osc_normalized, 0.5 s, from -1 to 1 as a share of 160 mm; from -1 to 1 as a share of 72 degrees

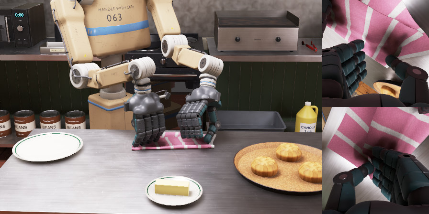R 536 -233 928, 2 1 -100, 99 -14 2, 0, tips 0 -17 180, 43 3 183, 14 3 183, -14 3 183, -43 3 183. L 675 -86 944, 26 -48 -84, 20 88 -44, 50, tips 0 39 180, 43 -36 183, 14 -36 183, -14 -36 183, -43 -36 183. Camera 1705 -1189 1592, -70 62 -34, 67 75 -1

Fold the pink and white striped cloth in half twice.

[-0.011, 0.012, 0.067, 0.000, 0.000, 0.000, 1.00, 0.000, 0.000, 0.000, 0.000, 0.000, 0.000, 0.000, 0.000, 0.000, 0.000, 0.000, 0.000, 0.000, 0.000, 0.000, -0.002, -0.006, 0.046, 0.000, 0.000, 0.000, 0.33, 0.000, 0.000, 0.000, 0.000, 0.000, 0.000, 0.000, 0.000, 0.000, 0.000, 0.000, 0.000, 0.000, 0.000, 0.000]
